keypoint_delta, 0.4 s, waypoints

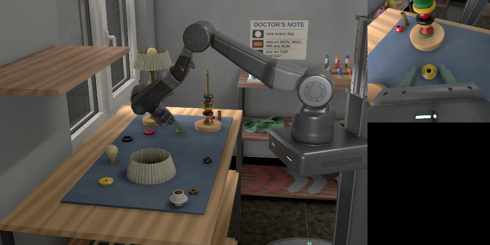R -29 674 1783, 68 71 20, 28 0 -96, 58. Base. Camera 699, -1 34 94, 100 2 0

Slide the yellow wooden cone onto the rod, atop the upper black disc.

R500500500507500478494500524 B500500500
